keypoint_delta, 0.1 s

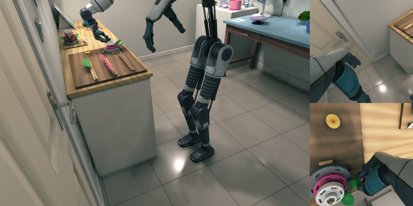R -428 510 1741, 84 54 -6, -45 75 48, 0, tips 21 47 153, 34 65 155, 9 65 154. L 27 250 822, 27 96 12, 87 -29 39, 119, tips 22 14 152, 30 -130 154, 6 -130 154. Base. Camera 1398, -4 56 83, 100 7 0

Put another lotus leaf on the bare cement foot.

R492513496507488504509488505t501505499i499498499m499496498 L499500500501500499501501499 B500500500
